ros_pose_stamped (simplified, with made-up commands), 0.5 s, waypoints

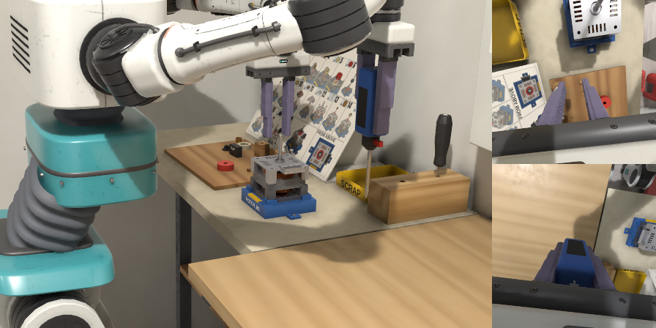R 438 -273 244, 0 0 -100, 1 100 0, 42. L 477 136 118, 0 -4 -100, -100 1 0, 33. Base. Camera -267 -1302 575, 40 86 -31, 91 -42 2
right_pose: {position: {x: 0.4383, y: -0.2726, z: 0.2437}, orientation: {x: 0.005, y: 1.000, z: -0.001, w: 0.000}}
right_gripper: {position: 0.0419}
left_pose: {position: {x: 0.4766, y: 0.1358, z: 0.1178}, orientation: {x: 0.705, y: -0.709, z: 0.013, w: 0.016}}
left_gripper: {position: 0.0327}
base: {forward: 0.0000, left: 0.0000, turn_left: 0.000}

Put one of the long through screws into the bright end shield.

right_pose: {position: {x: 0.4379, y: -0.2725, z: 0.2450}, orientation: {x: 0.005, y: 1.000, z: -0.001, w: 0.000}}
right_gripper: {position: 0.0278}
left_pose: {position: {x: 0.5235, y: 0.2399, z: 0.0961}, orientation: {x: 0.710, y: -0.704, z: 0.001, w: -0.001}}
left_gripper: {position: 0.0208}
base: {forward: -0.0001, left: 0.0000, turn_left: 0.000}
